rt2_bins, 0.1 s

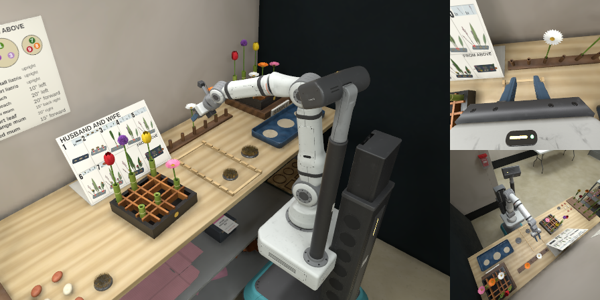R 621 53 213, 66 0 -75, 1 -100 0, 36. Base. Camera -425 988 1034, 56 -59 -58, -74 -67 -2

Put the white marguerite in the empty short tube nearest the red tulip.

0 133 117 120 128 126 138 172 128 128 128
